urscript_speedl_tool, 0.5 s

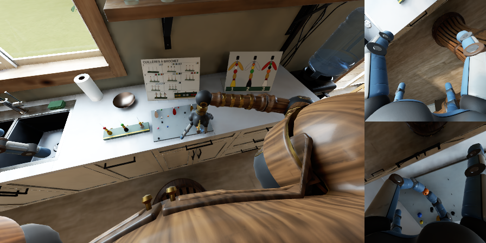R 105 720 416, 0 100 0, -58 0 81, 13, tips 0 -16 162, 130 0 170, 0 16 162, -130 0 169. L -412 265 41, 0 100 0, 90 0 44, 195, tips 0 110 179, 110 0 179, 0 -110 179, -110 0 179. Base. Camera 750, 0 84 54, 100 0 0

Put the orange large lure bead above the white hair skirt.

speedl(in_tool([0.081, 0.062, -0.111, -0.01, 0.00, -0.03]), a=5) # right
rq_move(255) # right
set_thumb([0.000, 0.000, 0.000]) # right
set_index([-0.018, 0.000, 0.010]) # right
set_middle([0.000, 0.000, 0.000]) # right
set_ring([0.016, 0.000, 0.009]) # right
speedl(in_tool([-0.001, 0.001, 0.000, 0.00, 0.00, 0.00]), a=5) # left
rq_move(0) # left
set_thumb([0.000, 0.000, 0.000]) # left
set_index([0.000, 0.000, 0.000]) # left
set_middle([0.000, 0.000, 0.000]) # left
set_ring([0.000, 0.000, 0.000]) # left
set_base([0.000, 0.000, 0.000])
